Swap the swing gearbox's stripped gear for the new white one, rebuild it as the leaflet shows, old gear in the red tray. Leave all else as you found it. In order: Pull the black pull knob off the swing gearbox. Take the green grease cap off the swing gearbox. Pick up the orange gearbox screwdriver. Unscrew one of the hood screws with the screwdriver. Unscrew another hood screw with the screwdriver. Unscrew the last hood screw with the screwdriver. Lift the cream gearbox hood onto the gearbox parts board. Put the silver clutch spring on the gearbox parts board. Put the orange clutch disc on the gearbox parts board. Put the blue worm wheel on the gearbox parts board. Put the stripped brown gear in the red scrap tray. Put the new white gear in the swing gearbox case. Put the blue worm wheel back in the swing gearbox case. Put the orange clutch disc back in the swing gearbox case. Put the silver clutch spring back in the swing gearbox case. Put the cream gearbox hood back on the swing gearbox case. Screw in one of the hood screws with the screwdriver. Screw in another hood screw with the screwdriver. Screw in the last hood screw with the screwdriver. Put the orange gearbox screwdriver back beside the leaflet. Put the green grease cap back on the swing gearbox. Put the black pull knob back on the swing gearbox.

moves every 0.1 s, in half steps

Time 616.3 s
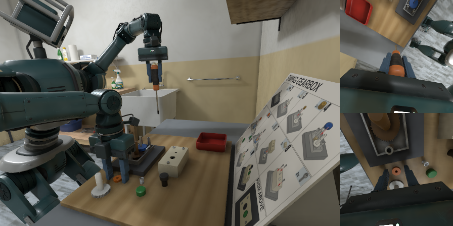C515 R458578351499600500593500462042e409515297 L485521425499600498400499508029e448461492

R500456500
R500428500
R502410502500502500500
R507418517500512502500e513460511
R513438533500524502500
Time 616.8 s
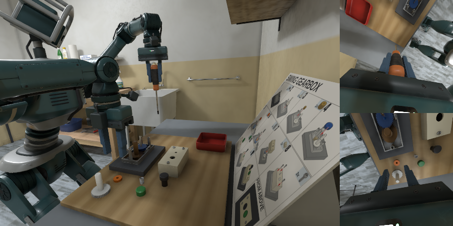C515 R459558353499600500590501456042e409507298 L484521425499600498400499508029e448461492

R518466544500530500500
R520490550500534500500
R522500552500536500500
R522502552500536500500
R522502552500536500500
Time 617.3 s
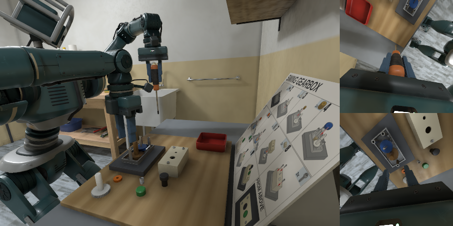C515 R465555367499600500571500429042e421503306 L485521425499600498400499508029e448461492

R520500550500534500500
R517500542500528498500
R513500531500522498500
R510500523500518500500
R508502519500512500500
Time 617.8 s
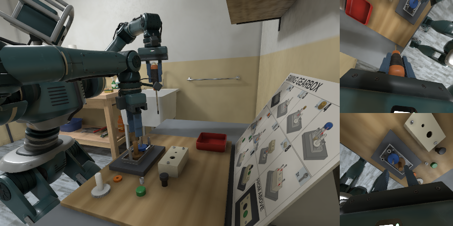C515 R469555377499600499553500415042e429502314 L485521425499600498400499508029e448461492

R507502517500510500500
R505504512500510500500e507492511
R503502506
hold
hold
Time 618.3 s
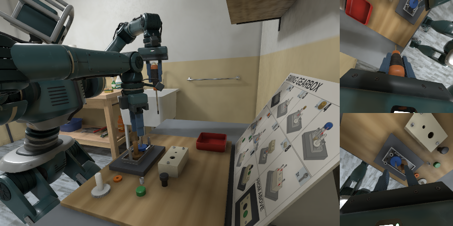C515 R470556379499600499548500412042e431501317 L485521425499600498400499508029e448461492

R500500500
hold
hold
R500514500502500500500
R500532500
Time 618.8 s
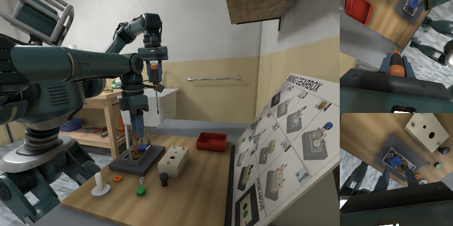C515 R470558379499600500548501412042e430501316 L485521425499600498400499508029e448461492

R500548500
R500554500
R500546502
R500532500
R498518500
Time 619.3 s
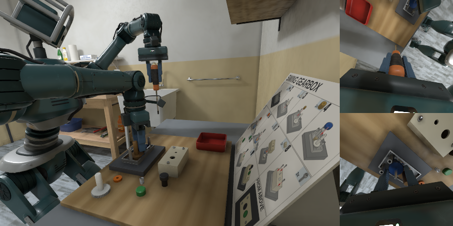C515 R470570379499600500548501412042e432507316 L485521425499600498400499508029e448461492

hold
R500500500
hold
R500500500500500500460
R500500500500500500460
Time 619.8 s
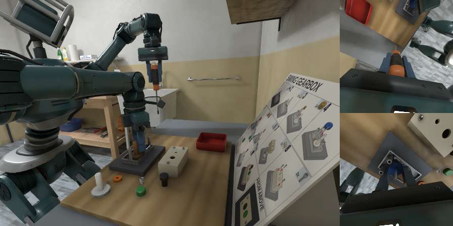C515 R470570379499600500548501412037e431508316 L485521425499600498400499508029e448461492

R500500500500500500463
hold
R500496500
R500482500
R500464500
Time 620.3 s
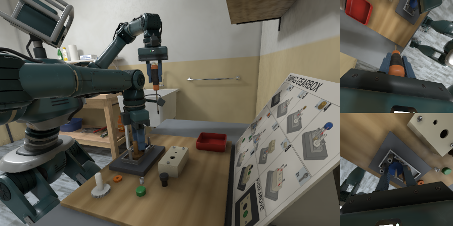C515 R470567379499600500548501412036e431507316 L485521425499600498400499508029e448461492

R500446500
R504438500
R517448507
R537464515
R562482523
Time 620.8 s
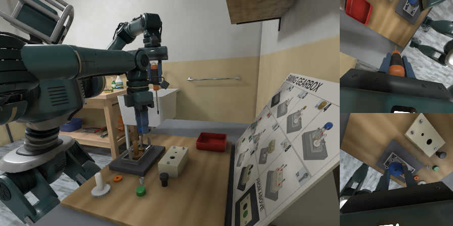C515 R476554381499600500548501412036e433501319 L485521425499600498400499508029e448461492

R582496529
R587508534
R585518533
R568546526
R545574516
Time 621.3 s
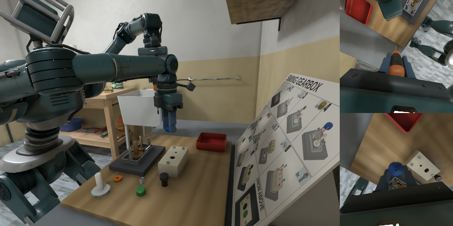C515 R497561389498600500548501412036e443505337 L485521425499600498400499508029e448461492

R524586506
R508584501
R500566500500500498500
R500542500
R500520500
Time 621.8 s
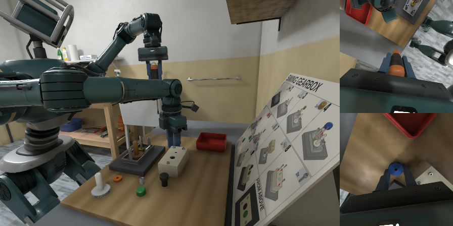C515 R499578389499600500548501412036e445514339 L485521425499600498400499508029e448461492

hold
hold
R498502502500500500514
hold
R500502500
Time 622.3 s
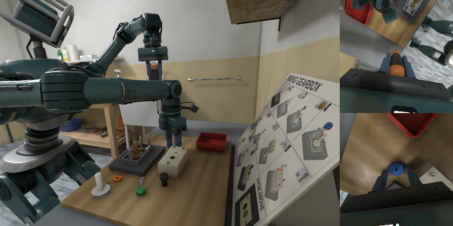C515 R499579390499600500548500412050e445515339 L485521425499600498400499508029e448461492

hold
R500490498
R500470500
R500444500e498464500
R500420500
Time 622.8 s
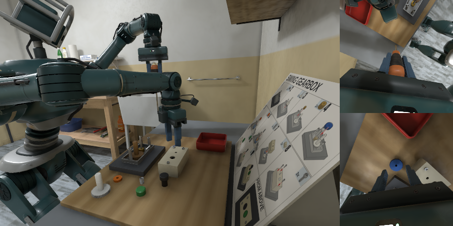C515 R499570389499600500548500412050e445511339 L485521425499600498400499508029e448461492

R492412495502494498500
R481422488506486495500
R467448481509480493500
R458478476511474491500
R456496476513470489500
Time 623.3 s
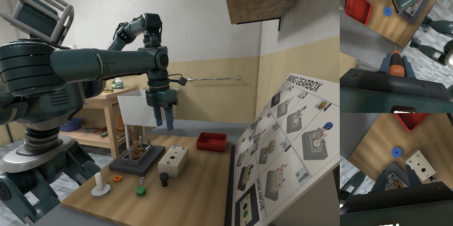C515 R491555385506599508563503422050e439503328 L485521425499600498400499508029e448461492

R454502474515470489500
R454500474515470489500
R454498476513468489500
R454498476513468489500
R454500476513470491500
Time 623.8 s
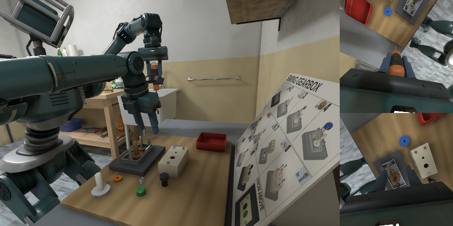C515 R478555378513596524583503445050e426508310 L485521425499600498400499508029e448461492

R460500479513474493500
R469500485509482493500
R477498488506486495500
R483500491504488496500
R485502493504490498500
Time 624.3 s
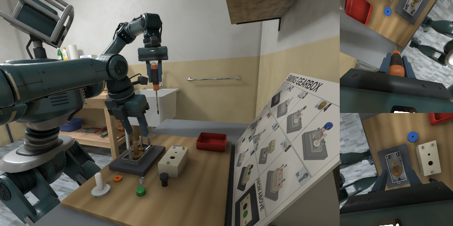C515 R471555375514594533591501459050e415511301 L485521425499600498400499508029e448461492

R487502493504492498500
R491502493502494498500
hold
hold
hold
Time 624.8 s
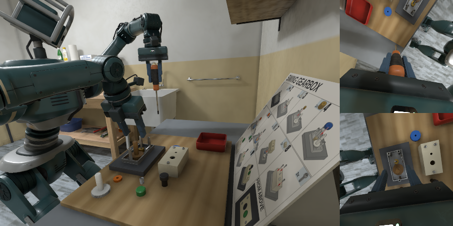C515 R469555374513593534593501462050e413512299 L485521425499600498400499508029e448461492

hold
hold
R500512500500500500482
R500526500
R500538500
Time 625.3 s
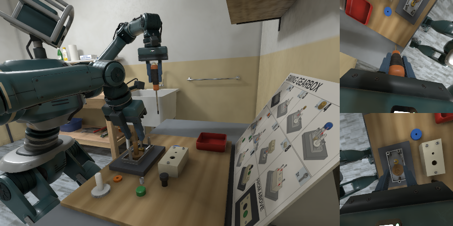C515 R469559374513593535593501462033e413513299 L485521425499600498400499508029e448461492

R500542500
R500538500
R500528500
R498514500
hold
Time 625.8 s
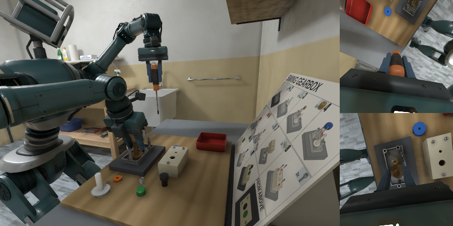C515 R469567374513593534593501462032e413517299 L485521425499600498400499508029e448461492

hold
hold
R502500500500500500468
hold
R500500500
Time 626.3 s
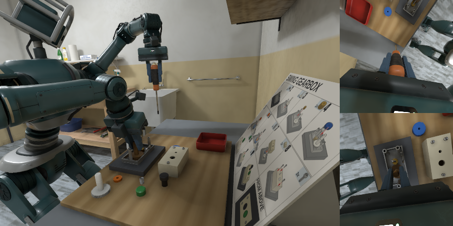C515 R469567374513593534593501462015e413517299 L485521425499600498400499508029e448461492

hold
hold
hold
R500490500
R500470500e498482500 Le500500500
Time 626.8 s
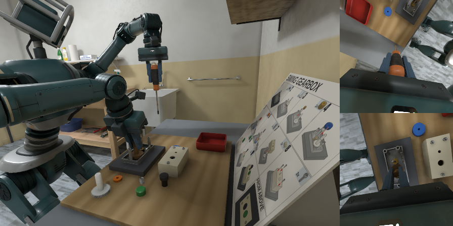C515 R469565374513593534593501462014e413517299 L485521425499600498400499508029e448461492

R500450500e500474500
R500436500e502474502
R506436502500502500500e507474507
R517444507500504500500e515476511
R541460516500508500500e530478523
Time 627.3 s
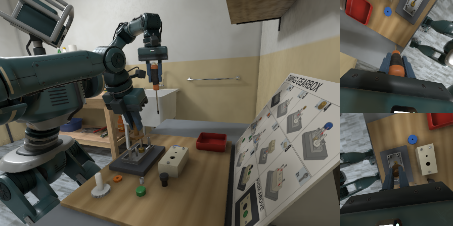C515 R472549375514593534592501460014e414510300 L485521425499600498400499508029e448461492

R568484524500514500500
R588498530500518500500
R597500534500518498500
R599500535500520498500
R599500535500520498500
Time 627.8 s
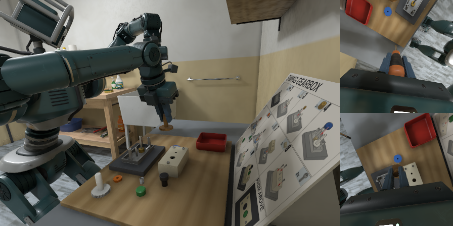C515 R497548383519593532584501445014e430507315 L485521425499600498400499508029e448461492

R599502535500520498500
R601502535500520498500
R598502532498520498500
R594502532498520498500
R586510529500518498500
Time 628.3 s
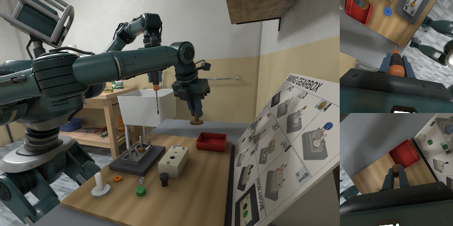C515 R524548392524593527572501431014e444507339 L485521425499600498400499508029e448461492

R574526524500516498500
R551538516498510496500
R524542506
R506536499500502498500
hold
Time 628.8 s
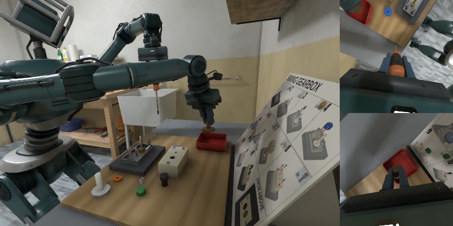C515 R532557395527593525568500426014e448511353 L485521425499600498400499508029e448461492

R500506500
hold
hold
hold
R500514498
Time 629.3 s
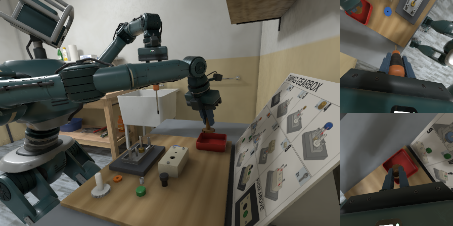C515 R533558395527593525568500426014e448512353 L485521425499600498400499508029e448461492

R500530496
R502548496
R502556498
R500548500
R500530500
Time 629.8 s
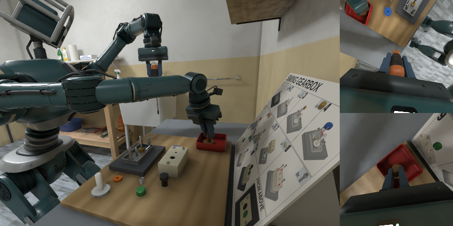C515 R533570394527593525568500426014e448518353 L485521425499600498400499508029e448461492

R500514498
hold
hold
R500502500500500500518
hold
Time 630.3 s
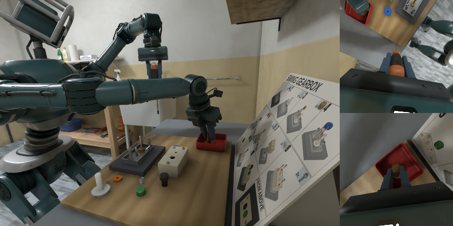C515 R533571394527593525568500426024e448519353 L485521425499600498400499508029e448461492

hold
hold
R500488500
R500468500
R492442495500498502500
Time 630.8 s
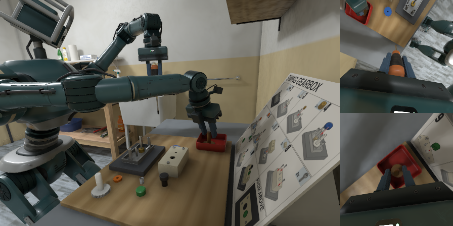C515 R533567394527593526568500427032e448517352 L485521425499600498400499508029e448461492

R481420488498496502500
R458432472494494503500
R430466454492490505500
R411492440491486507500
R403500436491486509500e456482402
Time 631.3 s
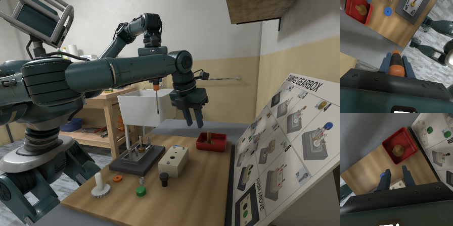C515 R516555383522595522574498433032e443509334 L485521425499600498400499508029e448461492

R405502438489486509500
R405502440489486509500
R405504438489486509500
R405504436489484509500
R405502438489484509500
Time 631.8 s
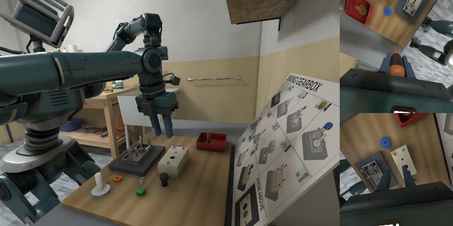C515 R489555366513598514583497444032e428506312 L485521425499600498400499508029e448461492

R405502438489486511500
R405504438489486511500
R405502438489486509500
R407502438489486509500
R411502440489486509500
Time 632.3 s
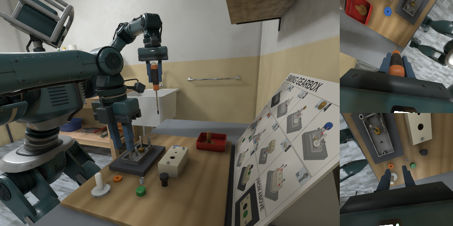C515 R464555350504600505589499455032e409506298 L485521425499600498400499508029e448461492

R422504447491488507500
R435506456493490507500
R452514470496492506500
R471526482496496504500
R487526491
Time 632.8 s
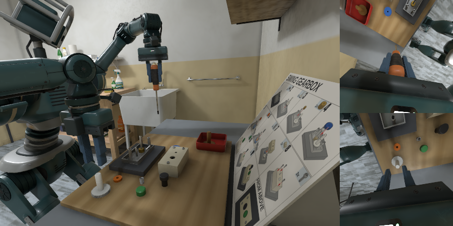C515 R450559341500600500592500462032e395509291 L485521425499600498400499508029e448461492

R496514498
hold
R500502500
hold
hold
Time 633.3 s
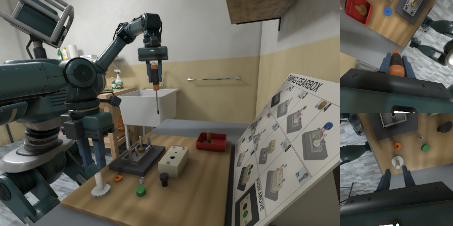C515 R450561341500600500592500462032e395510291 L485521425499600498400499508029e448461492

hold
R502510498e500498500
R506522497500498500500e502502500
R506538497e502508500
R502546498
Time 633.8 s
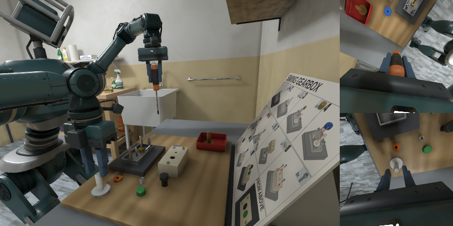C515 R451567340499600500593500462032e395510291 L485521425499600498400499508029e448461492

R500540500
R498530500
R500516500
hold
hold
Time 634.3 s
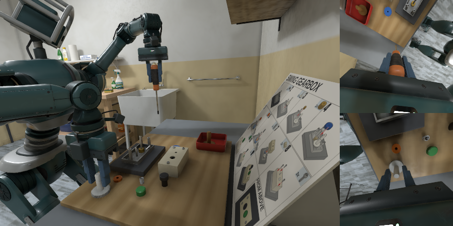C515 R451572340500600500593500462032e395513291 L485521425499600498400499508029e448461492

hold
R500500500500500500468
hold
hold
hold
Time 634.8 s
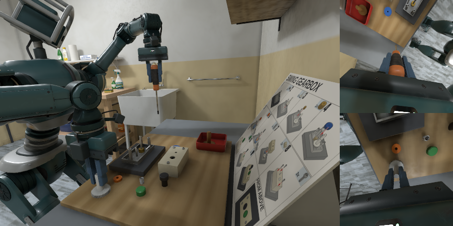C515 R451572340500600500593500462014e395513291 L485521425499600498400499508029e448461492

hold
hold
R500490500
R500472500
R500450500
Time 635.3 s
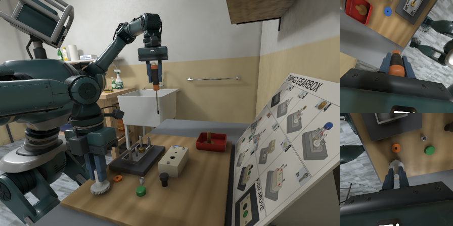C515 R451568340500600500593500463014e395512291 L485521425499600498400499508029e448461492

R500426500
R507416513
R517424534
R529446557e560464529
R540472574e575466540
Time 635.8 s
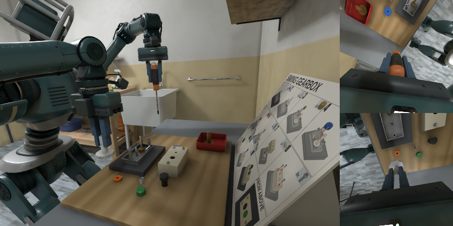C515 R456550349499600500593500463014e403504295 L485521425499600498400499508029e448461492

R545490582
R547500584
R542502578
R535500565
R526504548
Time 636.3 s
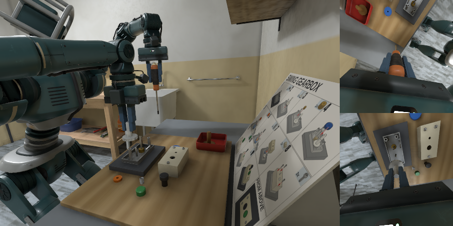C515 R467549370499600499593501463014e423500309 L485521425499600498400499508029e448461492

R516510529
R509510515
R504506504
R500502500
hold
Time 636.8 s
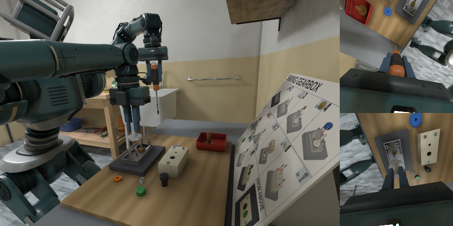C515 R469551372500600500593500463014e426501312 L485521425499600498400499508029e448461492

hold
hold
R498514500
R498528500
R500536500
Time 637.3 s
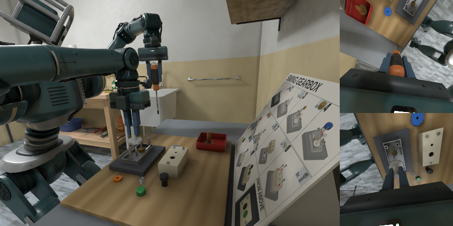C515 R469555372500600500593500462014e426502312 L485521425499600498400499508029e448461492

R500538500
R500532500
R500522500
R500512500
hold
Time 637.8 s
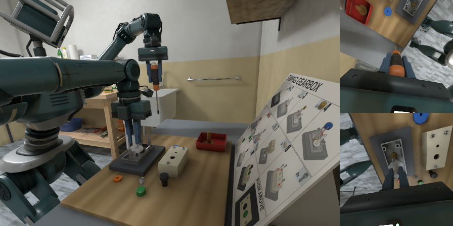C515 R469561372500600500593500462014e427506311 L485521425499600498400499508029e448461492

hold
hold
R500510500e500498500
R500522500e500500500
R500526500e500510498
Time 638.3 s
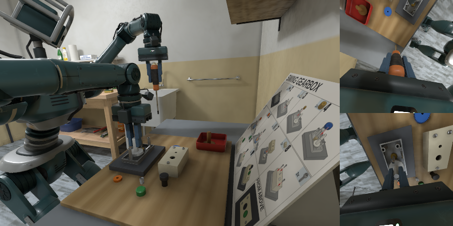C515 R469565372500600500593500462014e427506311 L485521425499600498400499508029e448461492

R500522500e502512500
R500512500
hold
hold
R500500500500500500536
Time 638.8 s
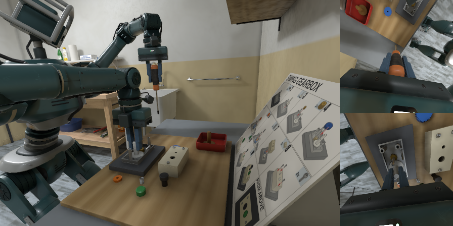C515 R469567372500600500593500462014e427507311 L485521425499600498400499508029e448461492

hold
hold
hold
hold
hold
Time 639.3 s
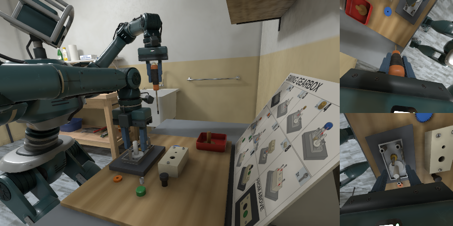C515 R469567372500600500593500462050e427507311 L485521425499600498400499508029e448461492

hold
hold
R500490500
R500472500
R502456502500504500500
